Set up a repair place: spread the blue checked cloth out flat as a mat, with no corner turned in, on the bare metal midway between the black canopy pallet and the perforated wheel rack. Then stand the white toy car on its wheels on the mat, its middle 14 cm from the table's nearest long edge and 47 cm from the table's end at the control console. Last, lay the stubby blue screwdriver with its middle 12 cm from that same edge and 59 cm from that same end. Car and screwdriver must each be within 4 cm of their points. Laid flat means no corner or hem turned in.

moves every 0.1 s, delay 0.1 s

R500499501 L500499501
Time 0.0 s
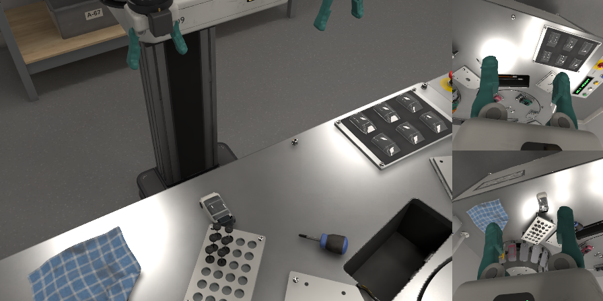C548 R472619407500600500587500549072e448529472 L553620438500600500587500549072e531531503

R500501501 L500501501
R500506501e500507500 L500506501e500507500
R499512501e500514501 L499513501e500514501
R499518501e500519501 L499519502e500519501
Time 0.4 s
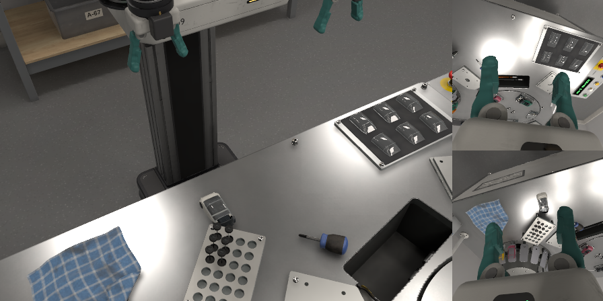C548 R472621407500600500587500549072e449530472 L553623438500600500587500549072e531531503

R500523501e500520498 L500523502e500520499
R500525501e501521497 L500524501e500521498
R500522501e501521499 L500522500e500521499
R500520501e500521501 L500520501e500521500
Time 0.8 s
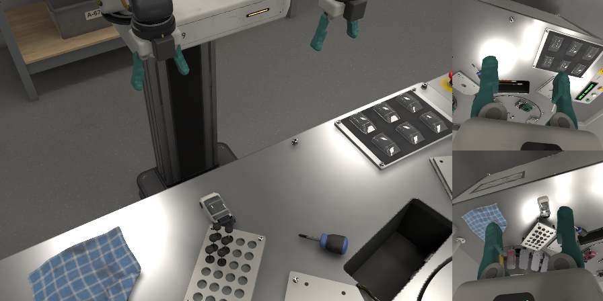C548 R472633407500600500587500549072e449541471 L553634438500600500587500549072e531543502

R500519502e499521501 L499519501e500521501
R499521502e500521500 L499521501e500521500
R499521501e500521500 L500521501e500521500
R500520501e500521500 L500520501e500521501
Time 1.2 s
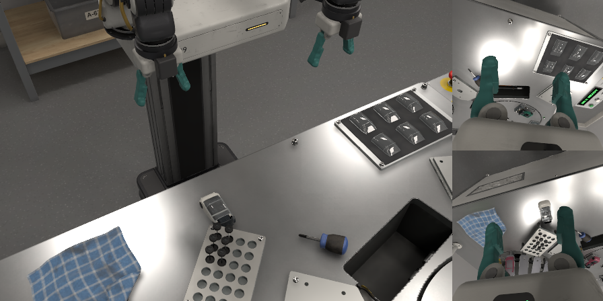C548 R472641407500600500587500549072e449548471 L553642438500600500587500549072e532549502

R500520501e500521500 L500519501e500521501
R499520501e500521500 L500519501e500521501
R499519501e500521501 L500519501e500521500
R500519501e500521501 L499520501e500521500
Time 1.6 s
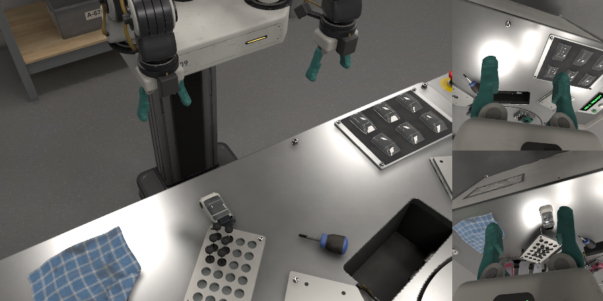C548 R472651407500600500587500549072e449559471 L554652438500600500587500549072e532561502

R500517501e499521501 L499518501e499520502
R500512501e498519503 L500512501e499518503
R500506501e499511503 L500505501e499510503
hold
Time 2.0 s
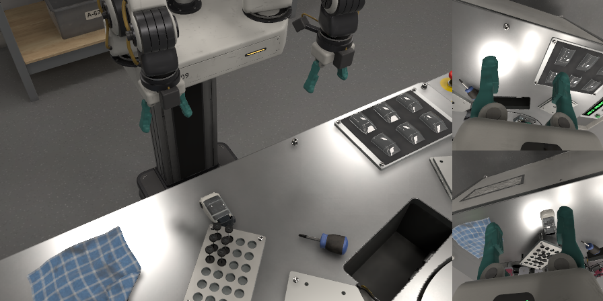C548 R472657407500600500587500549072e448567472 L553658438500600500587500549072e531568503

hold
hold
hold
R495501496499504500500 L491501496498503500500
R490502490499509500494 L480502489496507500494
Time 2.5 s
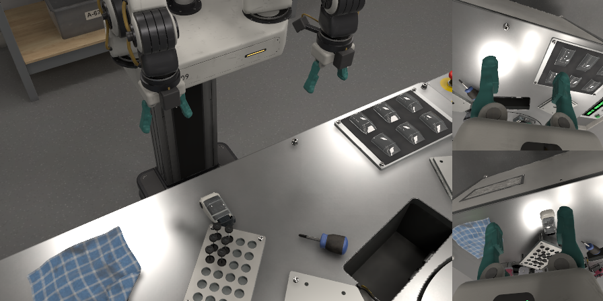C548 R472657407500600500587500549072e449567472 L553658438500600500587500549072e531568503

R484503484499513500500 L470504481495511500500
R480505480498516500490 L462505475493514501490
R479506478498518501500 L458505472492515501500
R479505478498518501488 L457505472492515501495
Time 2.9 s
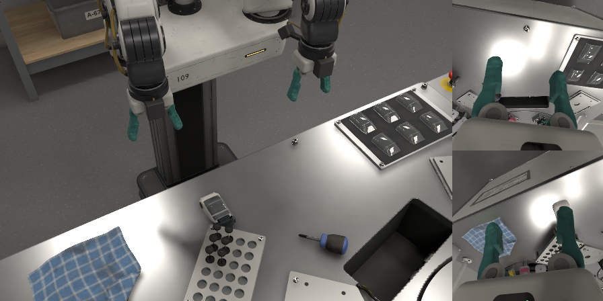C548 R465659399500600498596501529063e450567466 L539660428499600492594504533062e530569499

R479505478497518501500 L457505472491515501500
R479505478497518501496 L457504472491516501496
R479505478498519501500 L457504473491516501500
R479505478498519500496 L457504473491516501496
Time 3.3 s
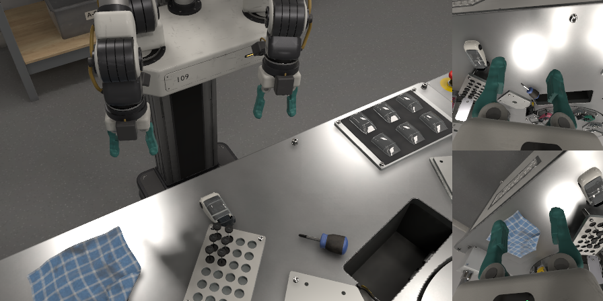C548 R456661389498600496600503502054e452569457 L521662416495598481599507509053e528571492

R479505478497518500500 L458504472491515501500
R479505479497518501496 L457504472491515502496
R479505478497518501500 L457505473491516502500
R479505478498518501496 L457504473491516501496
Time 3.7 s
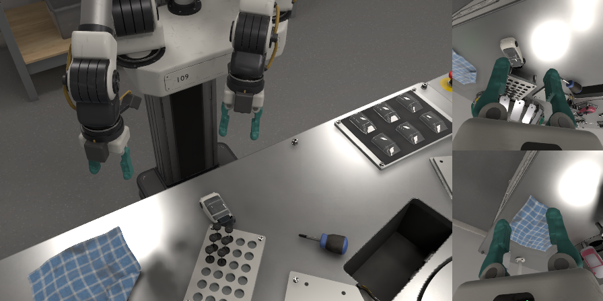C548 R447664379496600494597503474046e453571448 L502665403488595472599508486045e525576482

R480505478498519501500 L457504473491516501500
R479504478497519501496 L457504473491516501496
R480504479497518500500 L457504473491516501500
R480505479497518500496 L458504473491515501495
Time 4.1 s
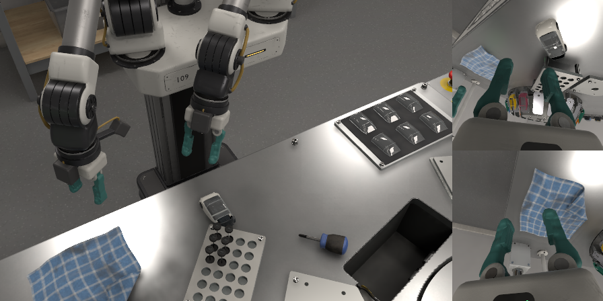C548 R437666369493599493586502449038e453576439 L484667391479591465592506462037e521583472

R480507479497518501500 L458506473491515501500
R481509480498518501497 L459509474491515501500
R483510481498518501500 L464513477493513501500
R483513482497517501500 L467517480494510501500
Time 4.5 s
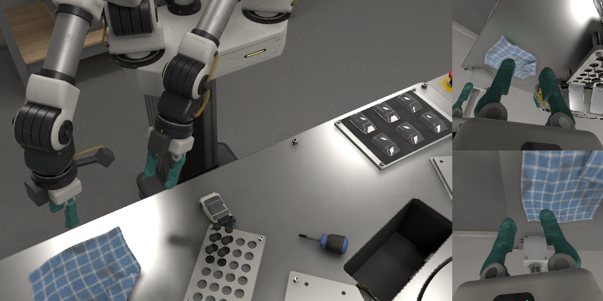C548 R429670359490599493569501428031e453582429 L466671379470587460582502442032e515596462

R482518481498512500500 L471521482
R481524480499506500500 L473525483
R482530481 L475528484
R485533483 L478528486499500501500
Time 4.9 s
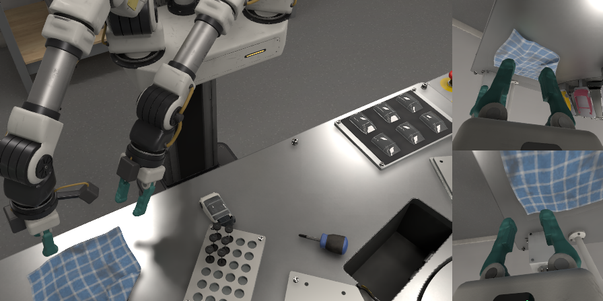C548 R422678352489599493557501418031e451590422 L455680372467585459578500437032e509608457

R488528487 L483523489
R492521492 L489517493
R497511497 L495508497
L499502500
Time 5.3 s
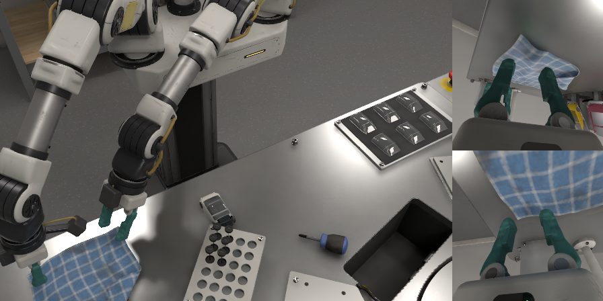C548 R416691345489599493557501418031e447601413 L446691366467585459578500437032e501627454

hold
hold
hold
hold
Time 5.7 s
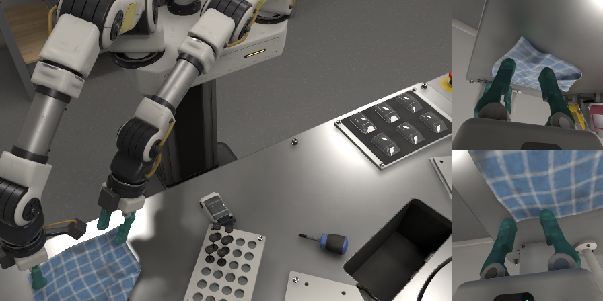C548 R416691345489599492557500418031e447601414 L446691366467585459578500437032e501627454

R501498501 L501498503
R501497502 L502497504
hold
hold
hold
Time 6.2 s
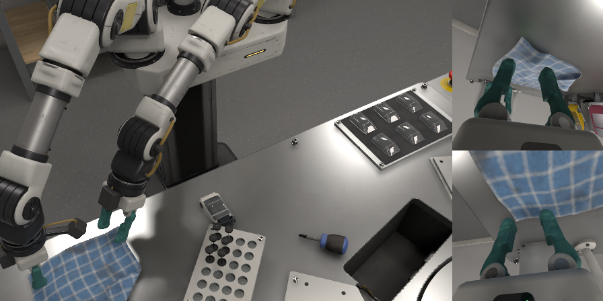C548 R416691345489599492557500418031e447601414 L446691366467585459578500437032e501626454

hold
R500503501 L501502501
R499507501 L501506501
R499509501 L500508500
R499509501 L500509500
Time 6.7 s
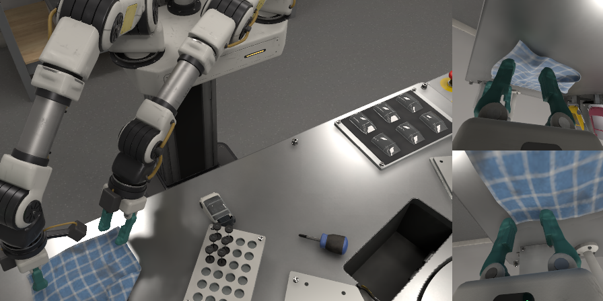C548 R415694345489599492557500418031e446603413 L447693366467585459578500437032e501629454

R499506501 L500505501
R500503501 L500502501
R500501501 L500501501
R500501501 L500501502
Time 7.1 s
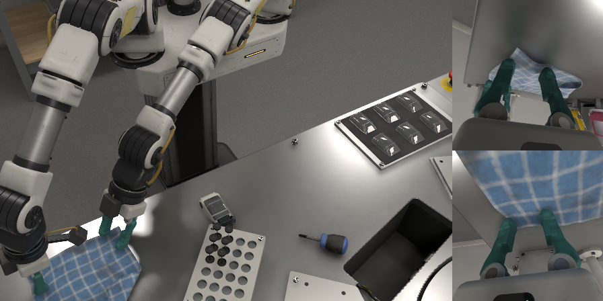C548 R415696345489599492557500418031e446604412 L446695365467585459578500437032e500631454

L500500502500500500497
hold
hold
hold
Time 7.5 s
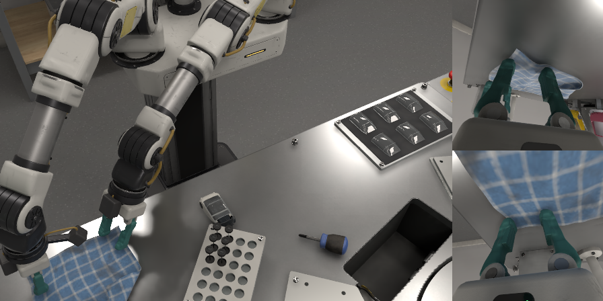C548 R415696345489599492557500418031e446604412 L446695365467585459578500437030e500633454

L501500501
hold
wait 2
R500502502
L500501501
